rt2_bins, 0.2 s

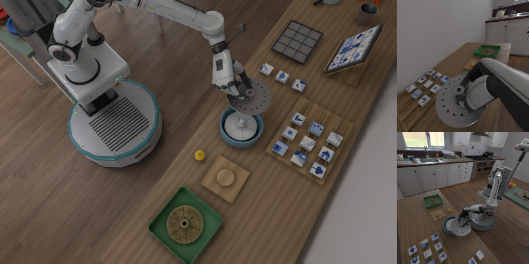R 731 422 160, 61 33 -72, 48 -88 0, 14, tips 21 42 176, 22 91 178, 10 63 90, -14 60 80, -31 59 73. Camera 1050 -104 1092, -32 25 -91, 68 74 -3

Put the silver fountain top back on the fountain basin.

0 146 97 141 128 127 118 254 128 128 128 128 128 128 128 128 128 128 128 128 128 128 128
